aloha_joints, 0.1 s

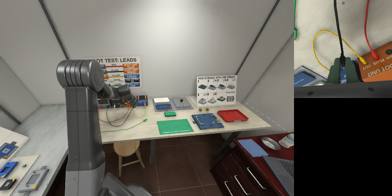R joints 56 44 81 -17 37 40, 318 -567 96, 3 -37 -93, 100 9 0, 10. Torso joints 460. Base. Camera -123 -77 666, 42 -68 -60, -85 -53 0
[0.979, 0.765, 1.411, -0.296, 0.650, 0.704, 0.09, 0.460, 0.000, 0.000, 0.000]

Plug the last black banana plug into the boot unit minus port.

[0.941, 0.784, 1.392, -0.238, 0.626, 0.548, 0.00, 0.460, 0.000, 0.000, 0.000]
